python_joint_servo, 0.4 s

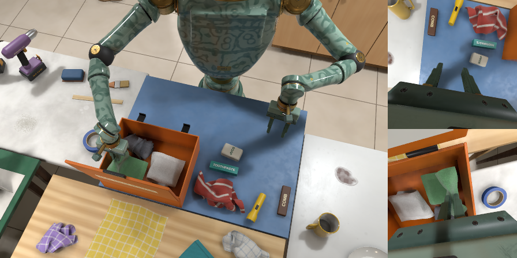R joints 64 51 -69 70 96 -91 58, 538 -421 124, 9 -6 -99, -23 -97 4, 8. L joints 50 52 -58 124 82 -102 76, 437 204 199, 36 -12 -93, -31 -95 0, 46. Torso joints 410. Base. Camera 1069 -60 1368, -47 -4 -88, -5 100 -2
right.servo_j([1.112, 0.881, -1.211, 1.216, 1.670, -1.589, 1.013])
right.gripper.move(0.008)
left.servo_j([0.869, 0.900, -1.007, 2.170, 1.433, -1.773, 1.320])
left.gripper.move(0.046)
torso.move(0.410)
base.move(0.000, 0.000, 0.000)

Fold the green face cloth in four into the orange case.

right.servo_j([1.118, 0.794, -1.283, 1.166, 1.545, -1.642, 1.113])
right.gripper.move(0.005)
